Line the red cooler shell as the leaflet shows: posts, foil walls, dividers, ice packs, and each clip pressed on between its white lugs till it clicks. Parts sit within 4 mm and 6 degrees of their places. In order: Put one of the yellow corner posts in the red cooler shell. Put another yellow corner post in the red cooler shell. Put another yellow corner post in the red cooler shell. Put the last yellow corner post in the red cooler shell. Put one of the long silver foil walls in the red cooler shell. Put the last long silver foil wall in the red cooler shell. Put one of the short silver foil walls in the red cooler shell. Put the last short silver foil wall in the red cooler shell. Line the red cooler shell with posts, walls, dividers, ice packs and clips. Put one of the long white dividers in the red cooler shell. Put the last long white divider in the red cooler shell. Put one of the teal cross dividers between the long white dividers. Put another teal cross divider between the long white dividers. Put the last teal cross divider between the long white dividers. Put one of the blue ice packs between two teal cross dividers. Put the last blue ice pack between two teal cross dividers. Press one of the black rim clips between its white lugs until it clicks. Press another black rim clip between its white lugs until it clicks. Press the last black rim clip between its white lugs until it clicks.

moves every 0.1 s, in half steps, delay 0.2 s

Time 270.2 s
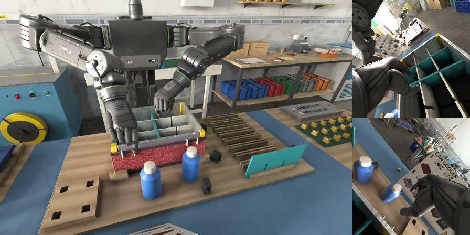C532 R473573336499600501549501413031t513509605i513569605m505536562r492534556l482533550e396515396 L492575381493600498585507552012t513478605i513443605m506463562r492465554l482468550e559521450

R529520488 L614498466499450497500
L614498466499450497500
R503506499 L613498465498450499500
L614500466498448499500e513490521
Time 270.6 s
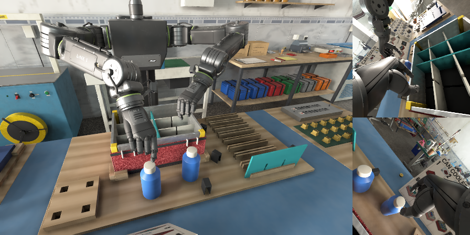C532 R483576333500600500552500415031t513509605i513569605m505536562r492534556l482533550e408520395 L509575376494600497570506571012t513478605i513443605m506463562r492466555l482468550e565520456

L614500466501448498500
L614498466501448498500
L613498466501450498500
L613498466499450497500
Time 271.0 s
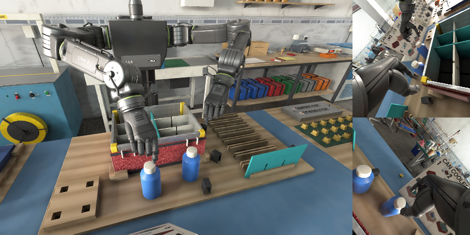C532 R483577332500600499552499415031t513509605i513569605m505536562r492534556l482533550e409521395 L530575369495600495544506590012t513478605i513443605m506463563r492466555l482468550e567518461

L615498464499450497500
L615498464499448497500e489496485
L613498466499448497500e485496478
L613498466499448497500e481500472
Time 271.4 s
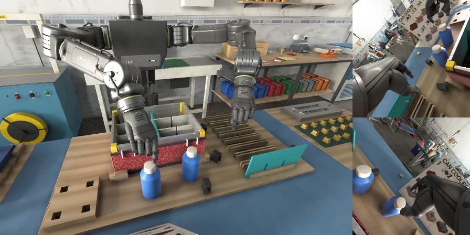C532 R483577332500600499552499415031t513509605i513569605m505536562r492534556l482533550e409521395 L549575364497600494517506598012t513478605i513443605m506463563r492466555l482468550e568518461

L613498466499450497500e476504466
L613498466499450497500
L603500468499452497500
L586504472499456497500
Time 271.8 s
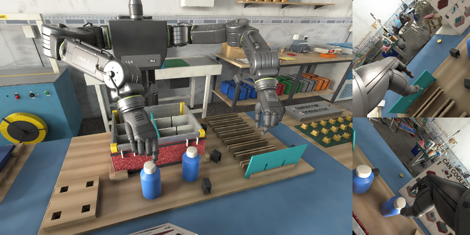C532 R483577332500600499552499415031t513509605i513569605m505536562r492534556l482533550e409521395 L569575358499600494488506599012t513478605i513443605m506463563r492466555l482468550e566518458

L563520479499468497500
L540540487499480497500
R497498503 L522560494
L509576499
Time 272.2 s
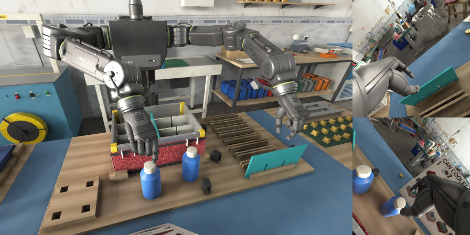C532 R483577332500600499552499415031t513509605i513569605m505536562r492534556l482533550e409521395 L583577353501600494466506594012t513478605i513443605m506463563r492466555l482468550e561521452

L500576500
L497566503
L497546503
hold
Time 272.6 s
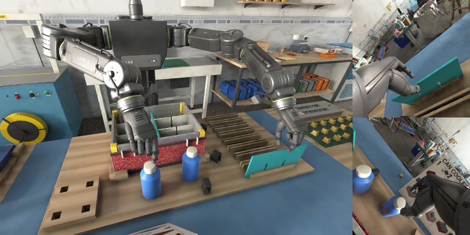C532 R483577332500600499552499415031t513509605i513569605m505536562r492534556l482533550e409521395 L585588353501600494464506593012t513478605i513443605m506463563r492466555l482468550e559528449

hold
hold
hold
hold
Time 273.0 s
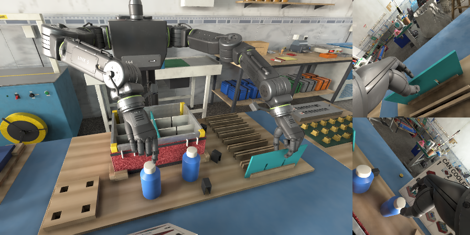C532 R483577332500600499552499415031t513509605i513569605m505536562r492534556l482533550e409521395 L585593353502600494464506593012t513478605i513443605m506463563r492466555l482468550e558532448

hold
L494498504
R497498503 L491496505
hold
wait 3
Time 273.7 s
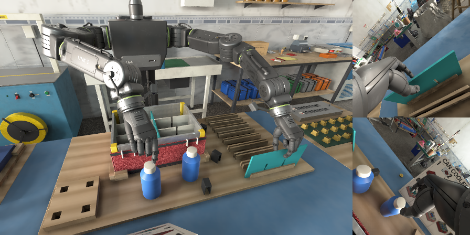C532 R483577332500600499552499415031t513509605i513569605m505536562r492534556l482533550e409521395 L585593353502600494464506593012t513478605i513443605m506463563r492466555l482468550e558531448

Lt500496500i500504500
Lt500495500i500505500
Lt500495500i501505500
Lt500495500i501505500
Lt500495500i501505500
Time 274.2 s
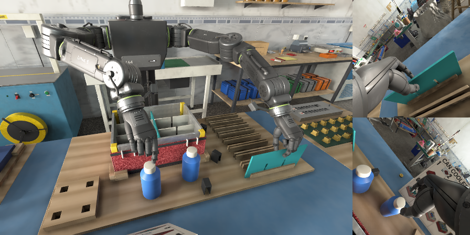C532 R483577332500600499552499415031t513509605i513569605m505536562r492534556l482533550e409521395 L585593353502600494464506593007t513475605i513447605m506463563r492466555l482468550e558531448

Lt500495500i500505500
Lt499495500i500505500
L496498505t499495500i500505500
L496492505t500498499
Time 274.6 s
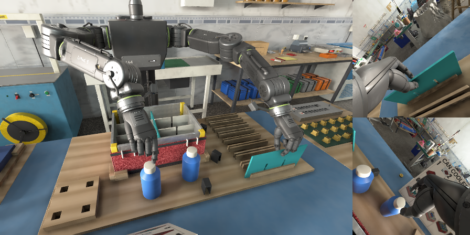C532 R483577332500600499552499415031t513509605i513569605m505536562r492534556l482533550e409521395 L585593353502600494464506593000t513469605i514452606m506463563r492466555l482468550e558531448

L496478505t501494498i501506498m500500499r500500499
L497456503t502490496i502511495m500500497r500500498l501499498
Re506502501 L497426503t501487495i502512495r500500497e503460503
R497498503 L497400503i502511495m500500497e502444505
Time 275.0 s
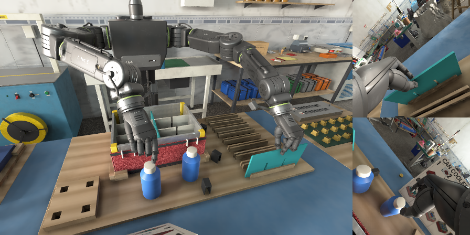C532 R483577332500600499552499415031t513509605i513569605m505536562r492534556l482533550e409521395 L585592353502600494464506593000t513469605i514454606m506463562r492466555l482468550e558531448

L496378505t501487495i502512495m500500497r500500498l500500498e503440508
L493370506r500500498e501442507
L488372508t502488496m500500497r500500498l500500498e499442508
L480386511500502500500
